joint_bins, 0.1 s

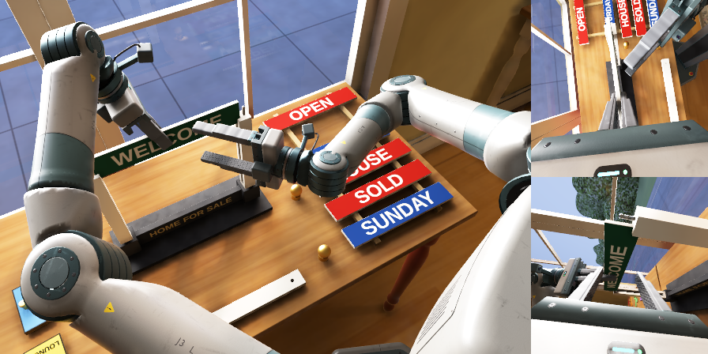R joints 60 32 -79 133 -18 -79 -13, 649 -30 308, 95 31 -5, -5 -2 -100, 76. L joints 91 14 -71 62 -80 99 -61, 711 23 322, -13 -32 -94, -93 38 0, 8. Torso joints 717. Base. Camera 179 340 951, 39 -47 -79, -78 -63 -2

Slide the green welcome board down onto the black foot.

131 139 127 130 151 144 126 148 124 129 127 130 126 124 127 0 128 128 128 128
